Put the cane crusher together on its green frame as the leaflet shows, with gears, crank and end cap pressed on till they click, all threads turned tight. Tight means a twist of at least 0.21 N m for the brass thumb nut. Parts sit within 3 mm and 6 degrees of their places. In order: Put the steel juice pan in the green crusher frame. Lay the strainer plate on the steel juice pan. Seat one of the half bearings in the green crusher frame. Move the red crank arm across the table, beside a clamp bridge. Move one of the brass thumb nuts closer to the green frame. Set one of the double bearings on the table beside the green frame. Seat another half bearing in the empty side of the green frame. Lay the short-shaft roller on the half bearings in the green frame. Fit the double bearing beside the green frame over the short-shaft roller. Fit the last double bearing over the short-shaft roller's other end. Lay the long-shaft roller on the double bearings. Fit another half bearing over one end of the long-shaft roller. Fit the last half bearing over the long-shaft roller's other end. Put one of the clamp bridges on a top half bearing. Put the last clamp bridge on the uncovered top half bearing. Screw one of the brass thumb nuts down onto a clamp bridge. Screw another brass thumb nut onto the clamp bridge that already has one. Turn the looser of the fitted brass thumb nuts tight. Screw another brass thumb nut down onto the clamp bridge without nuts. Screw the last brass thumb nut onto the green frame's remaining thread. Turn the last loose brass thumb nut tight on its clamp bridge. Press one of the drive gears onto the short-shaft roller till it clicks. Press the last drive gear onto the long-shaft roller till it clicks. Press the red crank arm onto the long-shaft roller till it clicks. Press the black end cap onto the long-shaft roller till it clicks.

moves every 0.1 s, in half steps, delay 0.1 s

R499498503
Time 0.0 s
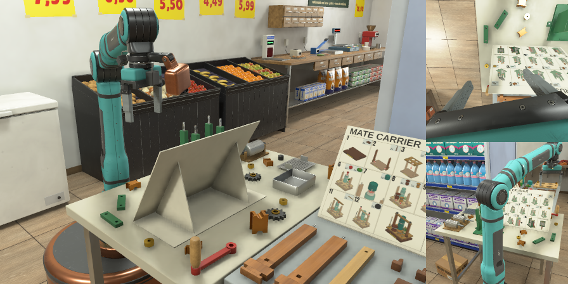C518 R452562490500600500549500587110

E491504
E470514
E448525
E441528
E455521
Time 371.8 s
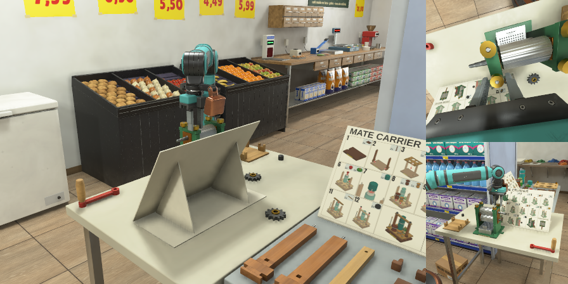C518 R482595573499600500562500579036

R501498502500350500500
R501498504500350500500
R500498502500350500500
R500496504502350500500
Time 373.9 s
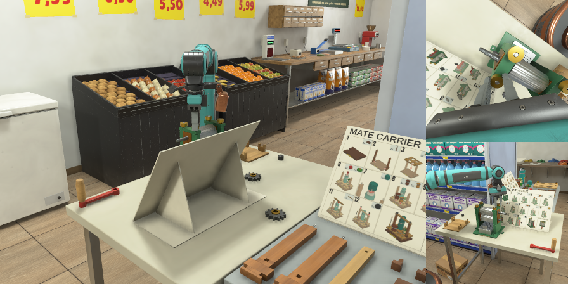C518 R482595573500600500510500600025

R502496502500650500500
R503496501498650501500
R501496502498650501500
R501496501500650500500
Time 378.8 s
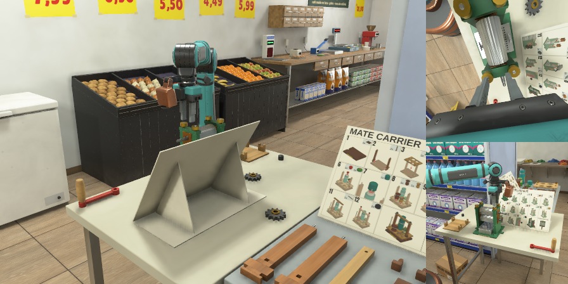C518 R475589580500600500576500436036

R482504520500374500500
R490512514500376500500
R497518507500374500500
R498520506500374500500
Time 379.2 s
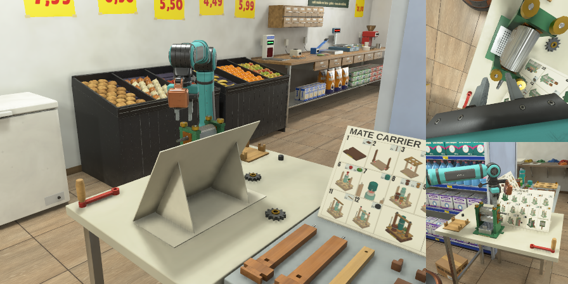C518 R471590583500600500600500498036

R499522504500374500500
R501522504500380500500
R501516503500402500500
R500512503500426500500
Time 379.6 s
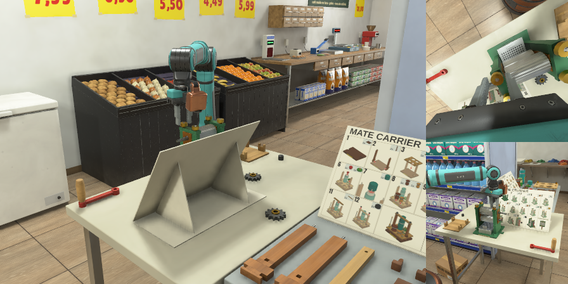C518 R471594583500600500579500561036

R500506503500456500500
R501502502500478500464
hold
hold
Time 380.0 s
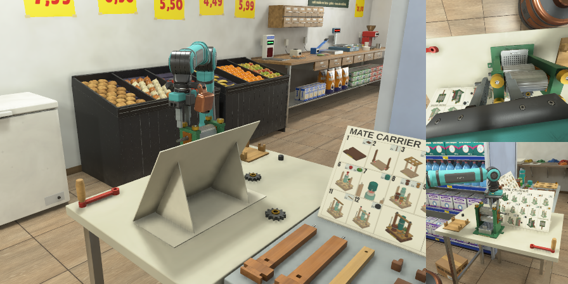C518 R471595583500600500556500583030

hold
hold
hold
R501498502500544500500
R501498502500590500500
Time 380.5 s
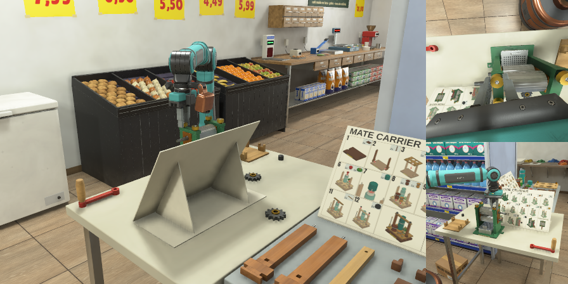C518 R471595583500600500555500583025

R501498502500628500500
R501498501500644500500
R500498503498650499500
R501498503498652499500
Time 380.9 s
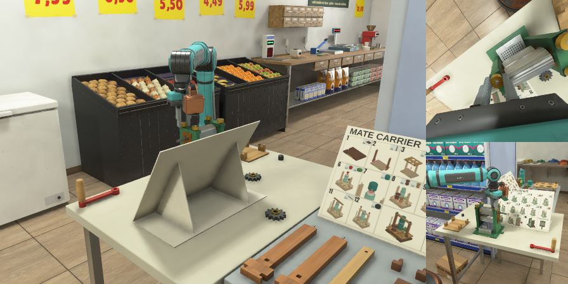C518 R471596583500600500594500535025

R501498502498652499500
R500498502498650500500
R500498502498650500500
R501498502498650501500
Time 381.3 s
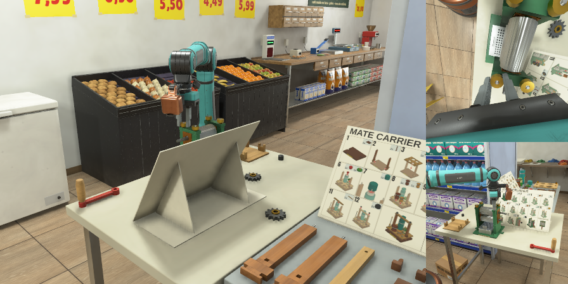C518 R471596583500600500590500457025

R501498502498650501500
R501498501499650501500
R500496503498652499500
R499496502498652499500
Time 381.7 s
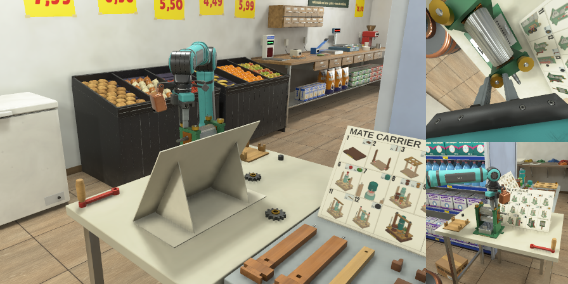C518 R471596583500600500532500405025

R500496502498652500500
R500496502500632500500
R500496502500604500500
R501496502500570500500
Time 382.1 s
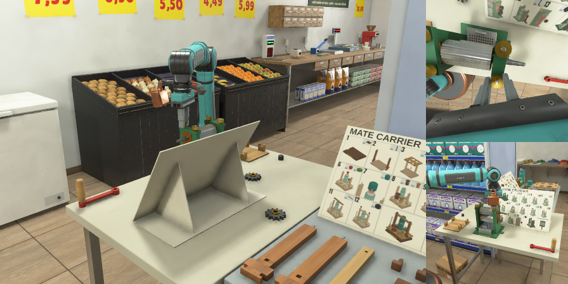C518 R471596583500600500458500409027

R501496502500542500500
R501496502500522500500
hold
hold
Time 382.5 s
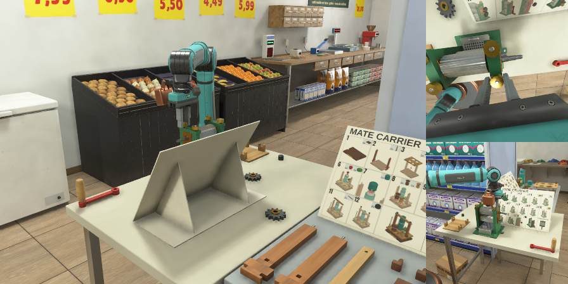C518 R471596583500600500438500422027

R500498503498502501500
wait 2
R500498503498502501510
R500498503498500501509
hold
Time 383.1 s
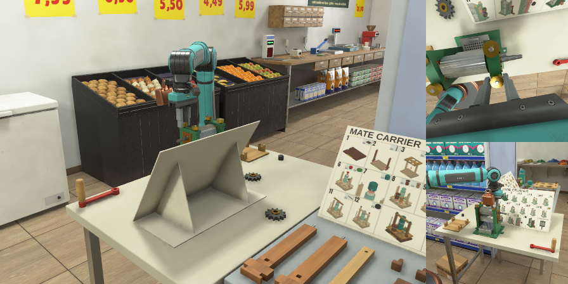C518 R471596583500600500437500422033

R503496503500500500500
hold
hold
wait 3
R500496503500472500500
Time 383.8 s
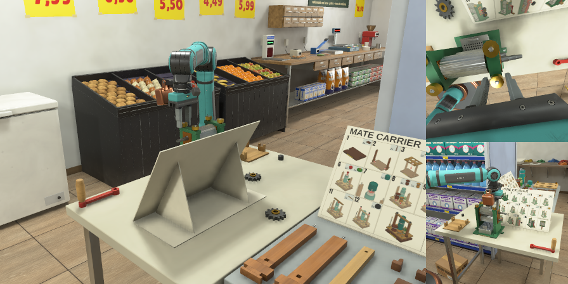C518 R471596583500600500437500423036

R500496503500446500500
R500496503500436500500
R501498502500446500500
R501498502498466501500
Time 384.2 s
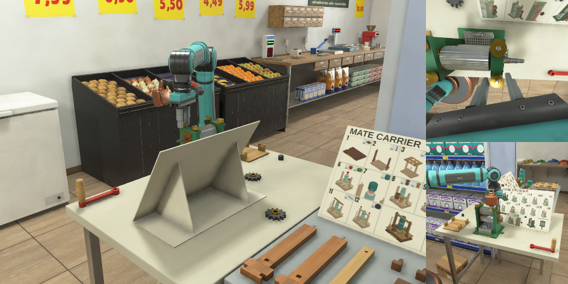C518 R471596583500600500457500410036

hold
hold
R501496504500500500464
hold
